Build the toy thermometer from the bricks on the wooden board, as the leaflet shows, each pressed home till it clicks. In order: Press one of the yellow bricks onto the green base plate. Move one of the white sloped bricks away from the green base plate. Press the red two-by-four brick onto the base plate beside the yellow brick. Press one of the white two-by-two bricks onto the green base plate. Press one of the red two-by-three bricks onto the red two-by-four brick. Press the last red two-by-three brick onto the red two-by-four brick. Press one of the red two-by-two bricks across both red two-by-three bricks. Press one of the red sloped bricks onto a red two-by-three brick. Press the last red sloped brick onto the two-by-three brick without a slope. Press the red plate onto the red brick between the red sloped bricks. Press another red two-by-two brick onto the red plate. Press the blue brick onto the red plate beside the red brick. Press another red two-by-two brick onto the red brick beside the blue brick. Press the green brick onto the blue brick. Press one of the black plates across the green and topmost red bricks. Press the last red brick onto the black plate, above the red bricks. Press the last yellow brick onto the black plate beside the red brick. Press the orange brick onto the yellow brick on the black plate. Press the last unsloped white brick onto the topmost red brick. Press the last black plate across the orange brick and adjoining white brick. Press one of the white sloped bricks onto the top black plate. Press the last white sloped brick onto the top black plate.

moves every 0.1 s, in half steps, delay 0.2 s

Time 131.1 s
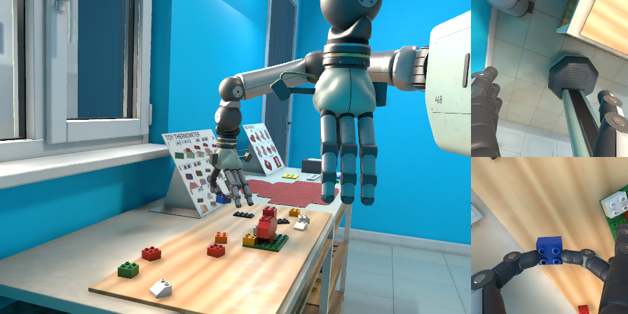C507 R496566554499600500572501430025t500479630i523588641m500521630r477586641e561467579 L535523391500600500504500600126t500576645i523426647m500426647r477426647e577437332

R571472426499470497500i500499500r500496502e509478505
R571486426498470499500
R569502426500470500500t500520486i500499500
R562514432501472498500i500497502
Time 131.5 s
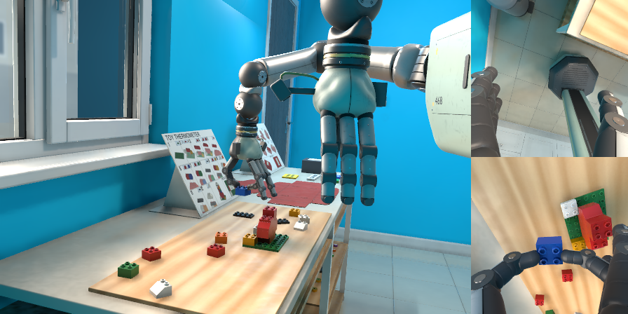C507 R510558539500600500586500449025t500479630i523585642m500521630r477580645e565460581 L535523391500600500504500600126t500576645i523426647m500426647r477426647e577438332

R545524454499480497500i500496502r500499500
R525530475498488499500
R512520489500494500500
Ri500498501
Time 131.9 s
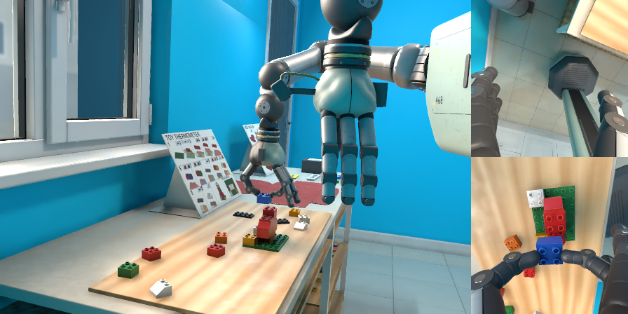C507 R522560526500600500594500467025t500479630i523583643m500521630r477578645e564461580 L535523391500600500504500600126t500576645i523426647m500426647r477426647e577438332

hold
hold
R502500501499500504500
R502504501499502508500
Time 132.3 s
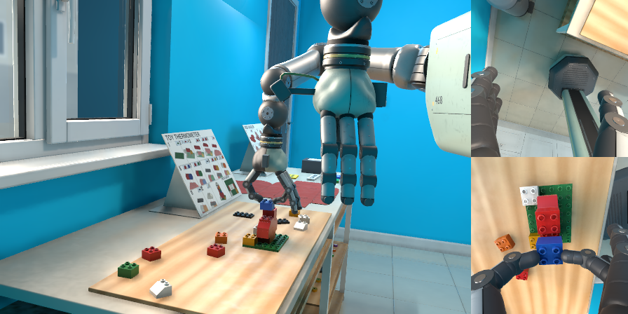C507 R524563524500600500595500469025t500479630i523580645m500521630r477578645e563462580 L535523391500600500504500600126t500576645i523426647m500426647r477426647e577438332

R502514501
R502520501501500503500
R503522503
R503520503
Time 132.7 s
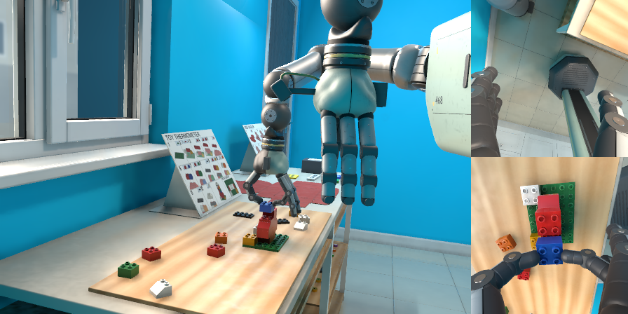C507 R524564524496600500595504468025t500479630i523579645m500521630r477578645e564463581 L535523391500600500504500600126t500576645i523426647m500426647r477426647e577438332

R506512502
R506502502
hold
R501500503
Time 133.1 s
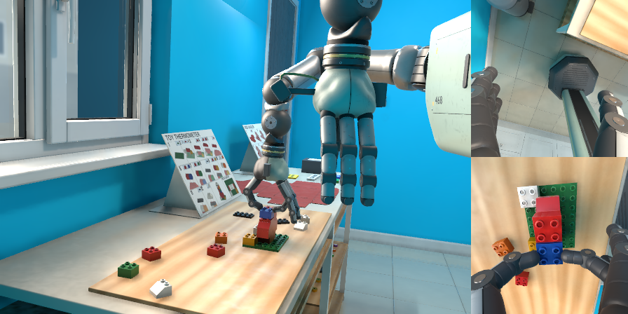C507 R524569525496600500595504469025t500479630i523579645m500521630r477578645e563466580 L535523391500600500504500600126t500576645i523426647m500426647r477426647e577438332

R497500503
R495500503
hold
R502504501
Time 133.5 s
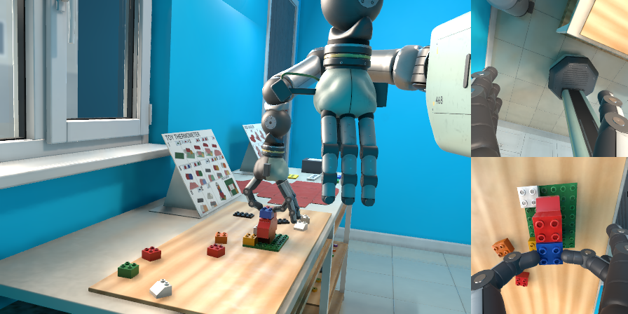C507 R524569525496600500595504469025t500479630i523579645m500522630r477578645e563466581 L535523391500600500504500600126t500576645i523426647m500426647r477426647e577438332

R504512499e492500491
R505520497
R505520497
hold
